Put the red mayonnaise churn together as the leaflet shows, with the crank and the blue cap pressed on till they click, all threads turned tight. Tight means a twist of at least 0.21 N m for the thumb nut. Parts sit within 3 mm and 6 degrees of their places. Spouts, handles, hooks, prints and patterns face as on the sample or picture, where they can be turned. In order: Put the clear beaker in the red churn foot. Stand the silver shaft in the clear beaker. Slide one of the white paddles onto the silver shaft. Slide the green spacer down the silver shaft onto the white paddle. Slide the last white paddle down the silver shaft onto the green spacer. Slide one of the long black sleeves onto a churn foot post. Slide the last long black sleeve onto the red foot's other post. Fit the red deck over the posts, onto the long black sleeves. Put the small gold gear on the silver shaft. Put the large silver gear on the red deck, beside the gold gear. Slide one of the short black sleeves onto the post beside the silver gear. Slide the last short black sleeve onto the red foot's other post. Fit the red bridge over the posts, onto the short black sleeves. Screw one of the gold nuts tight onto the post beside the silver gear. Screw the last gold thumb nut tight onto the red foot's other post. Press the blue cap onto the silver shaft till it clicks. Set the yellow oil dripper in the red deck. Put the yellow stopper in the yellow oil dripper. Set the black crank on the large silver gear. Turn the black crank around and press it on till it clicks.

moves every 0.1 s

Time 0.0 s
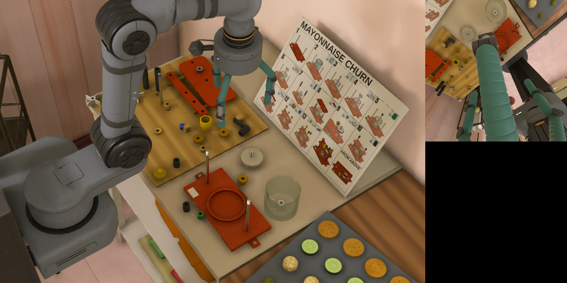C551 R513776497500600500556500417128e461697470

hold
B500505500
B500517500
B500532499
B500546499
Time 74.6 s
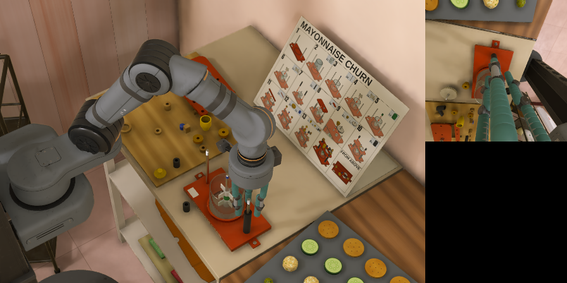C551 R522833467501600500495500400036e471732482

R499467501
R497468506
R490474520
R483482535
R478490545
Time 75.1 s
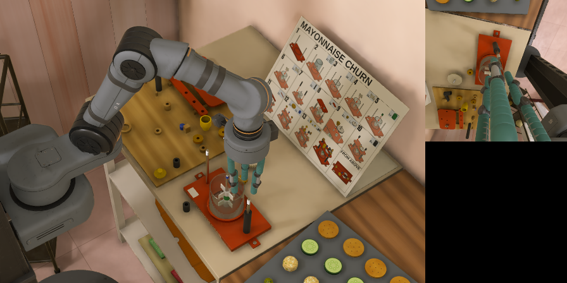C551 R518818474501600500495500400036e462727488

R477496548
R477501548500500501500
R477503547
R477504547
R477504547
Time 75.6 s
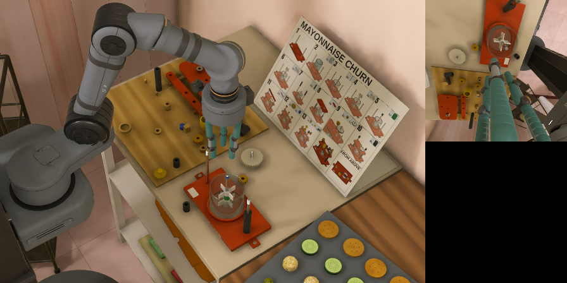C551 R505818500500600499495499400036e449724501

R477504547
R477505548
R478505547500501500500
R477505547
R477504547
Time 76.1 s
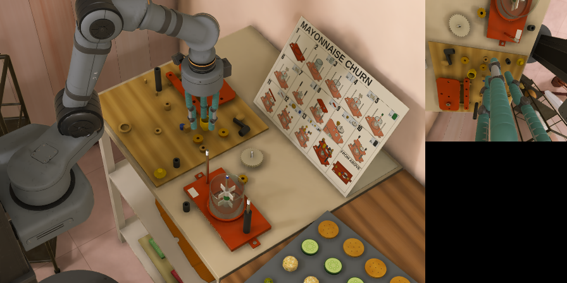C551 R493820526500600499494499400036e440723512

R477505547
R478505547
R478505548
R477504547
R477505547
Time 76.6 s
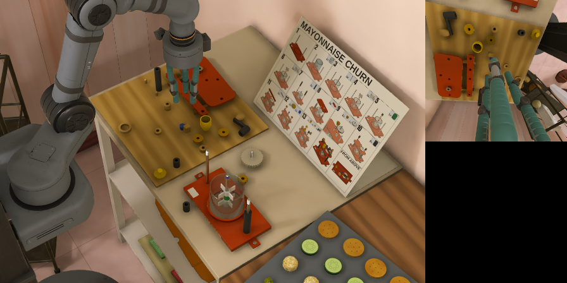C551 R481823551500600498494498400036e435725523

R477505547
R477506547e491509526
R477507547501501500500e491510526
R477508547e493510526
R479510544e494511526
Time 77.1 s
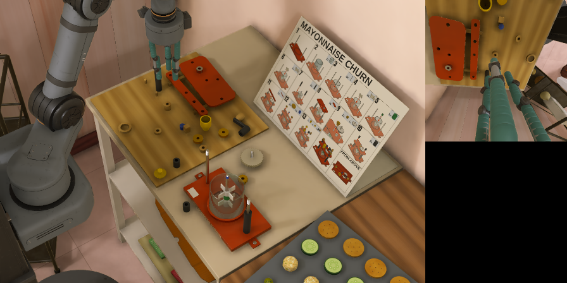C551 R468827577500600498493498400036e431730538

R481513541e495513526
R484515534e496513522
R488515526e497511517
R494513515e499507510
R497510506e500503505
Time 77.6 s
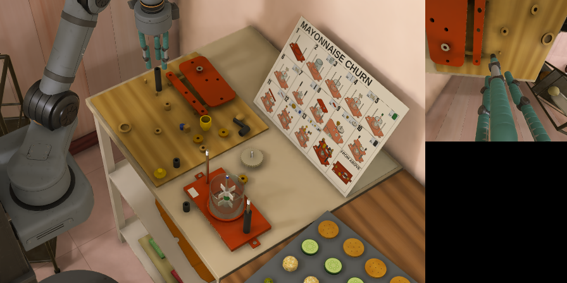C551 R460834593500600499493499400036e429736549

Re500501501
R500501500
R501500500501500500500
hold
hold
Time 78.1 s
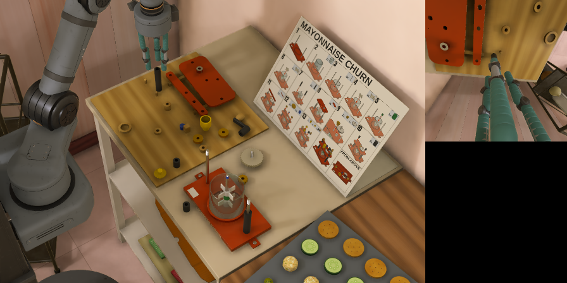C551 R460835593500600500493500400036e429737549

hold
R500506500
R500513500
R500521500
R500524500
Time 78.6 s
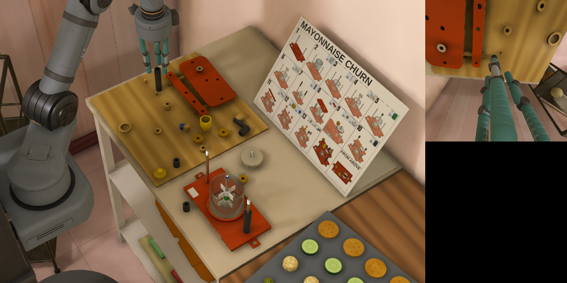C551 R460841593500600500493500400036e430738551

R500520500
R500513500
hold
R499501500
hold
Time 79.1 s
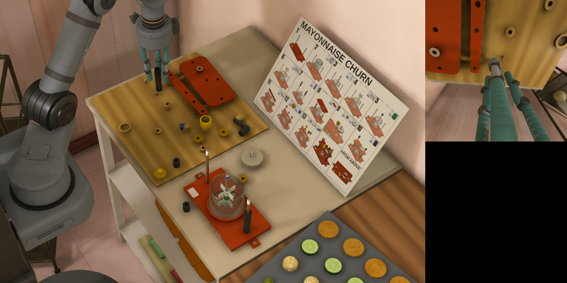C551 R460847593500600500493500400036e431740553

R500500500
R500500500500500500477
hold
R500500500
hold
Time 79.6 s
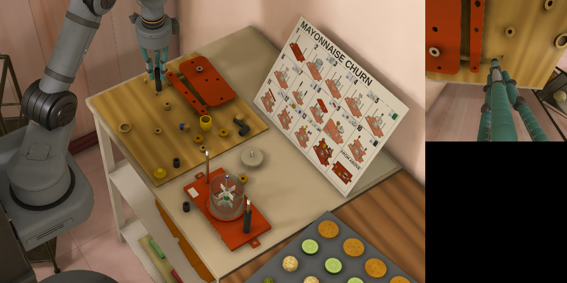C551 R460847593500600500493500400018e431740553

hold
hold
hold
hold
R500494500
R501487499
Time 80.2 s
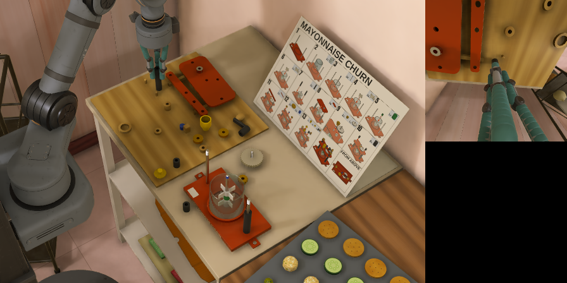C551 R460845593500600500493500400017e431740553

R504476492
R507469482
R512468471
R516471463
R518475458
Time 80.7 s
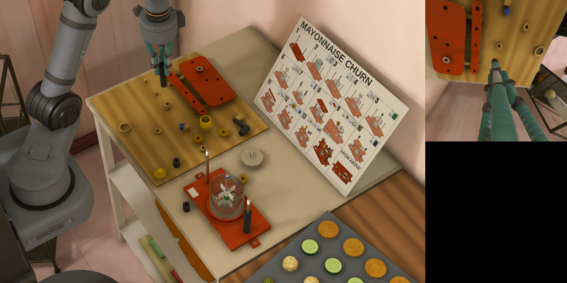C551 R466830580501600501493501400017e430731541

R518478455499499501500
R518480454
R519482454
R520484454
R520484454
